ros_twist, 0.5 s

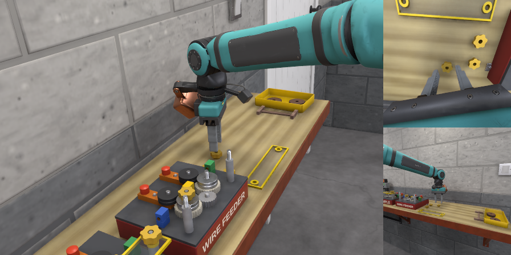R 509 -233 926, 0 0 -100, -20 98 0, 40. Camera 177 509 1350, 43 -80 -42, -90 -43 -9

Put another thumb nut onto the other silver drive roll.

twist: {linear: {x: 0.002, y: 0.003, z: 0.000}, angular: {x: 0.00, y: 0.00, z: 0.01}}
gripper: {position: 0.040}
